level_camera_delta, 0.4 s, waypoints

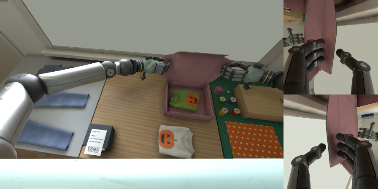R 444 489 479, -73 26 63, -65 1 -76, 25, tips 0 -20 144, 23 21 147, 0 22 146, -23 22 146. L 124 492 519, 87 26 42, -44 1 90, 26, tips 0 22 145, 23 -22 146, 0 -22 146, -23 -22 146. Base. Head 0 57. Camera 703, 0 84 54, 100 0 0

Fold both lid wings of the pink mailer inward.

R500500500500500500496t500502500i500498500m500498499r500498499 L500500500500500500491t500494498i500504500m500504500r500503500 B500500500
